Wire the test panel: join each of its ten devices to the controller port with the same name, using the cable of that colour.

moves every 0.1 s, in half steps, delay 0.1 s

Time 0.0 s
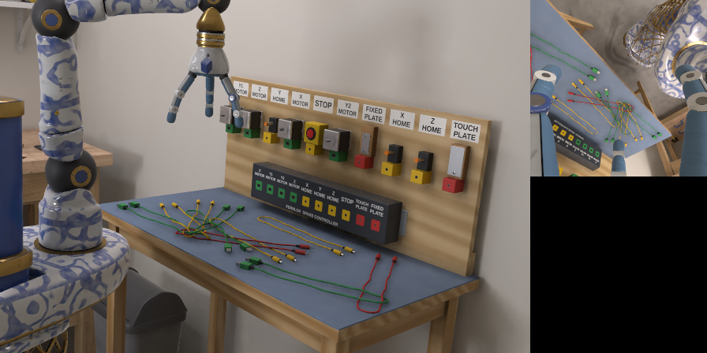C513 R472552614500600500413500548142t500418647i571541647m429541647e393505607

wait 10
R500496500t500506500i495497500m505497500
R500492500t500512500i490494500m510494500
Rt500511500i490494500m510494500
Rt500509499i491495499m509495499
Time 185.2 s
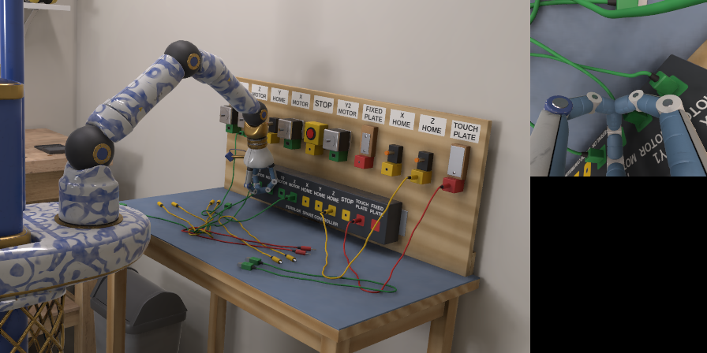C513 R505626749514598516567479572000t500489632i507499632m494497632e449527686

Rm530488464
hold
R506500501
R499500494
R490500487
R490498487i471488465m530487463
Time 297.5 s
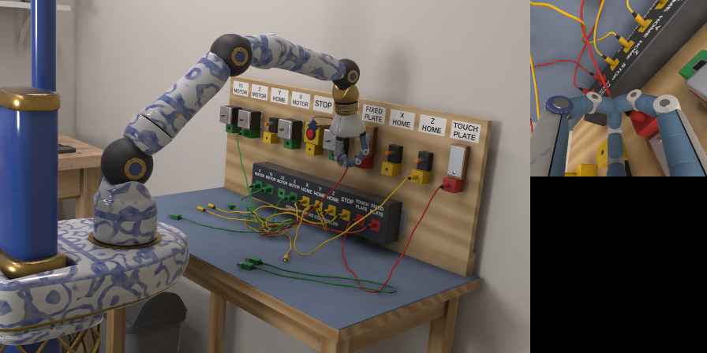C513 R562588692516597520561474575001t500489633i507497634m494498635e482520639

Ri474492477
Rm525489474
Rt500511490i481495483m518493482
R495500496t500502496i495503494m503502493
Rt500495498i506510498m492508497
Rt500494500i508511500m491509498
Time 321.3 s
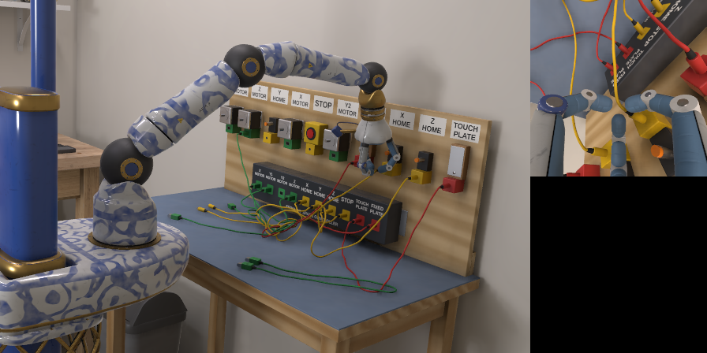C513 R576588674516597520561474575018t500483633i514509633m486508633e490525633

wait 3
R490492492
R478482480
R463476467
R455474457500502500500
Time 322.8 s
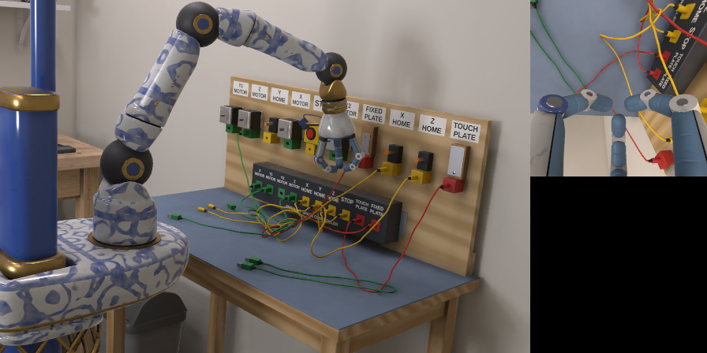C513 R550585652519598509590479538017t500483633i515508633m486508633e463504624

R448548476496570509500
R451552478499572510500
R451554481501574509500
R451554481501576509500
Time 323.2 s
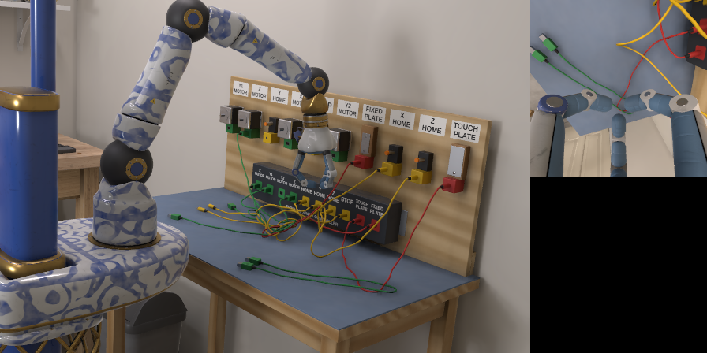C513 R539596647515599499598485489017t500483633i515508633m486508633e458502625

R450552479504574510500
R451554478505572509500
R450554477504568507500
R450552479503564505500
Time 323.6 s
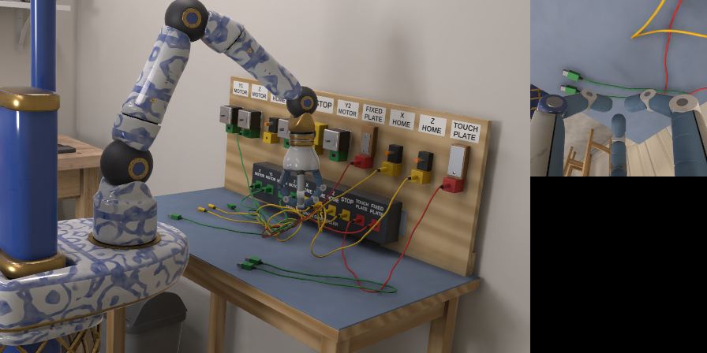C513 R529606643508600496582491444017t500483633i515508633m486508633e458502627

R450548479505560504500
R454546479507556503500
R459540483507548503500
R463536485504540502500
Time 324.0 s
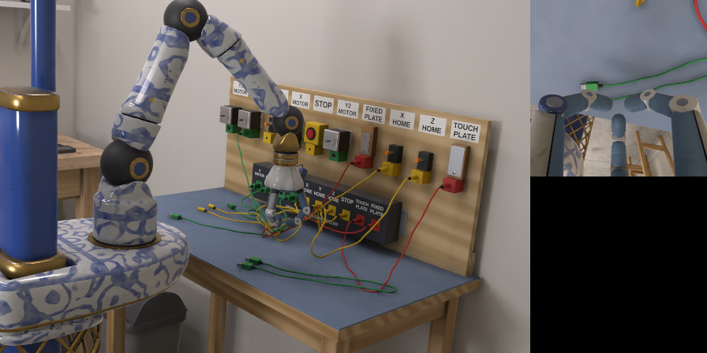C513 R518618639502600497548496412017t500483633i515508633m486508633e457502627

R471528487501526502500
R477522489
R487512494500502500500
hold
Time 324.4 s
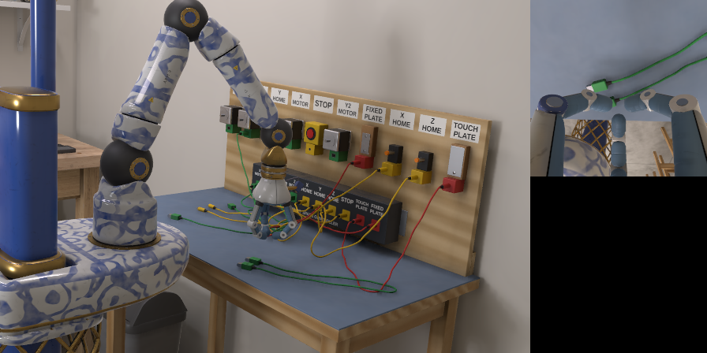C513 R511625635500600499524499403017t500483633i515508633m486508633e457502628

hold
hold
R503510501500514500500
R502522503500528500500
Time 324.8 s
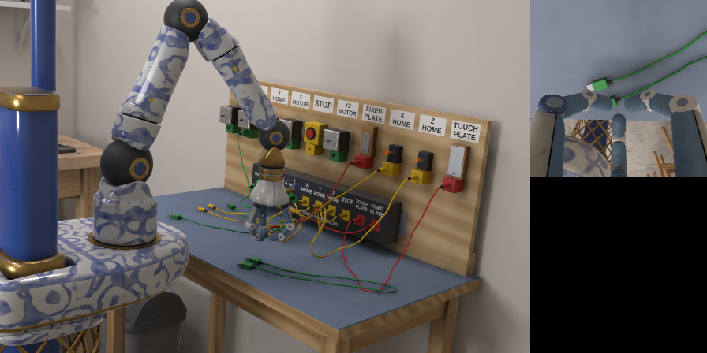C513 R510626635500600499523499403017t500483633i515508633m486508633e457502628

R502532503500538500500
R502540503500542500500
R502546503502540499500
R503548505502534499500
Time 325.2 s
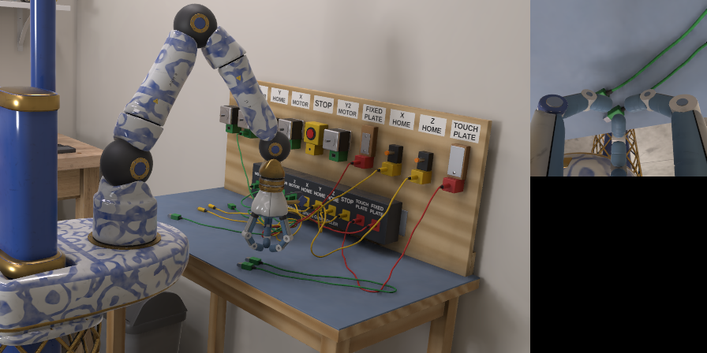C513 R510634636500600499495499400017t500483633i515508633m486508633e462505632

R501542502500520500500
R501536502
R500528500
R500520500
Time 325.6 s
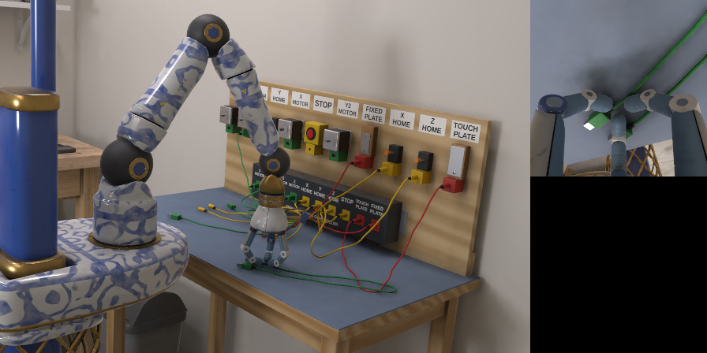C513 R511642637499600500482499402017t500483633i515508633m486507632e469510637

Rm499502501
Rm499502501
Ri501501502
R498504501
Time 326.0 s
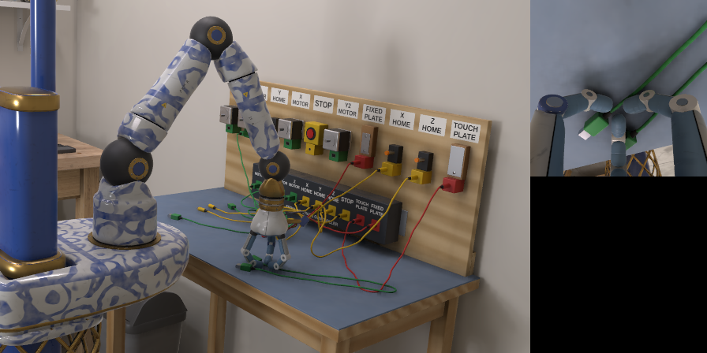C513 R511644636500600500482500402016t500483633i513507631m486508633e470511637

Ri501502503
Rt500503500i500501503m502498500
Rt500505500i498499502m504497500
Rt500505500i500500502
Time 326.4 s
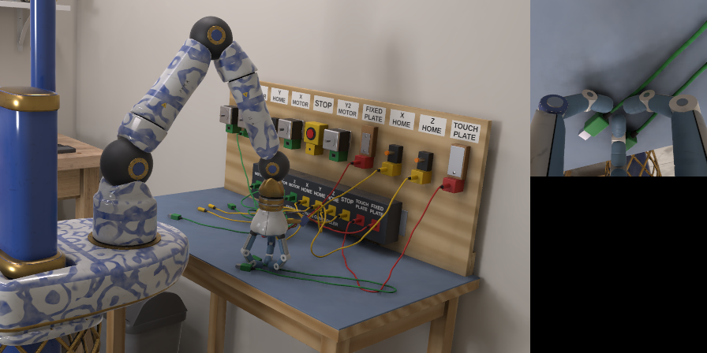C513 R511644636500600500482500402015t500485633i513507631m487508633e470511637

Rt500505500i502501502m505498500
Rt500505500m505498500
Rt500505500m505498500
Rt500505500m505497500
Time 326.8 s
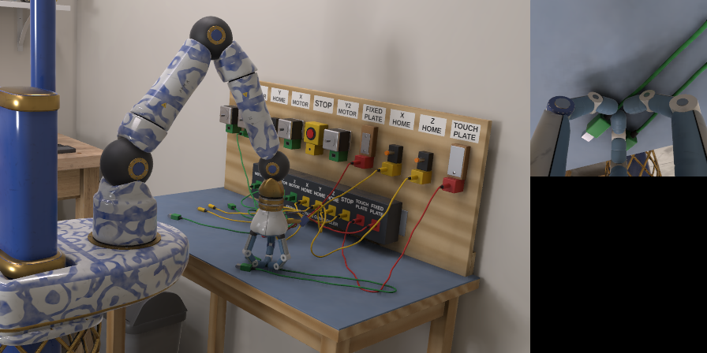C513 R511644636500600500482500402008t500490633i513507631m491505633e470511637

Rt500505500
Rt500501499i501501502m505496499
Rt500502498i499500501m503497498
R500506500500500500500t500505496i496498498m507495495
Rt500508494i492496496m510494492
Rt500509494i492496495m511493491
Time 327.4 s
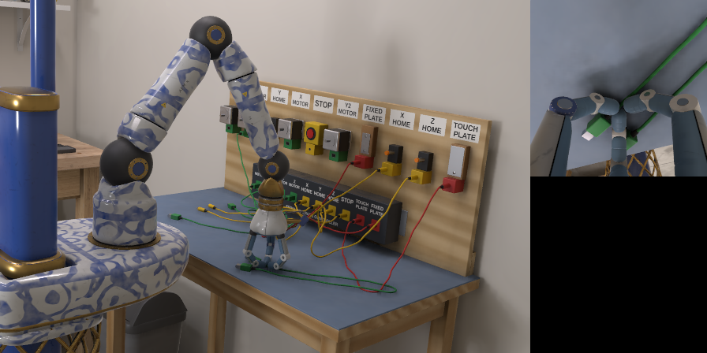C513 R511644637500600500482500402006t500492633i514507631m493505633e470511637

hold
Rm510493492
R500504500
Ri497499499
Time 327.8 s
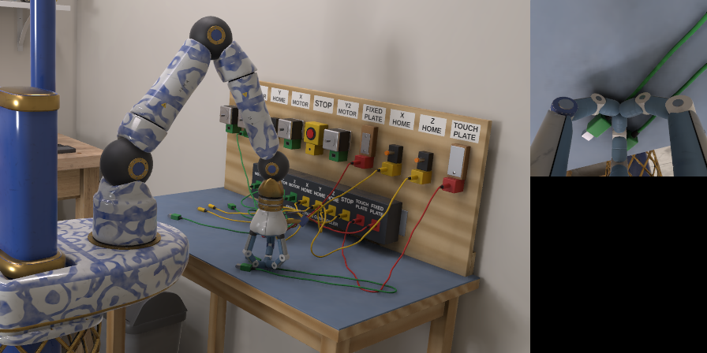C513 R511644637500600500482500402001t500493633i508505628m493505633e470511637

R500502500
R500496500
R500488500
R499480498t500507496i499499500m509493494
R499476498t500505497i502501502m507495496
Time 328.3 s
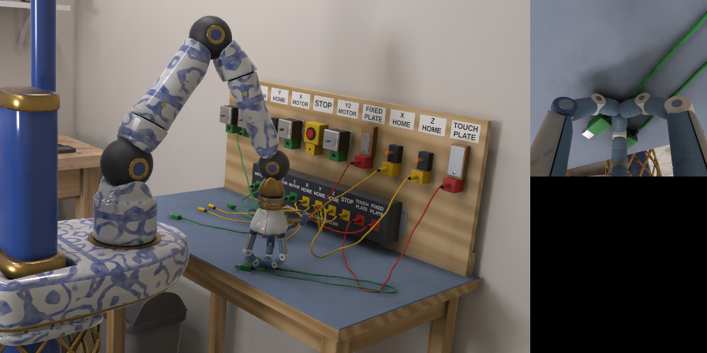C513 R511643637500600500482500402001t500493633i508505628m493506633e470511637

R500472500t500504497m506495496
R501468502
R500462500t500505497
R500460500
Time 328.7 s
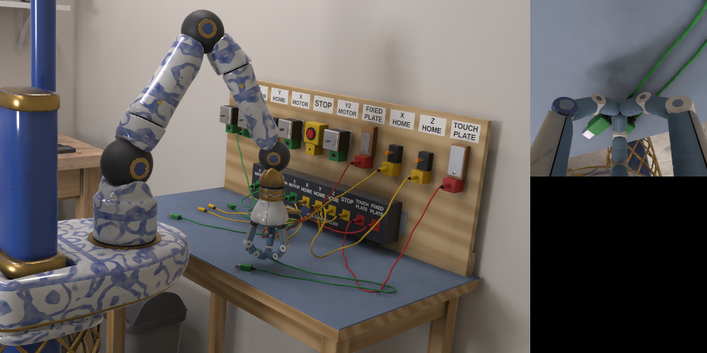C513 R511637637500600500482500402002t500493634i510506630m493506634e465508636

R500466500
R500472500
R500484500
hold
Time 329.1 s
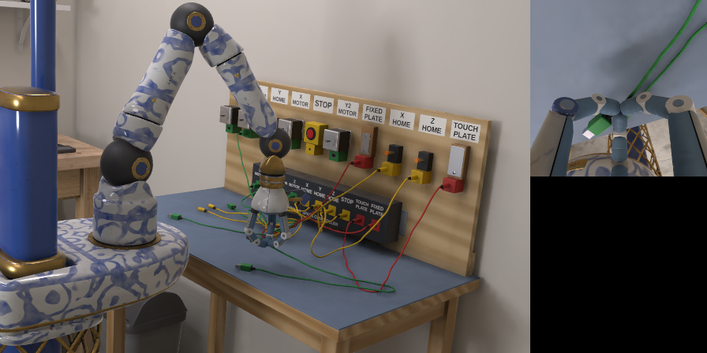C513 R511630637500600500482500402002t500494634i510506630m493506634e459504633

R500500500
hold
R500498500500498500500
R499492503500486500500
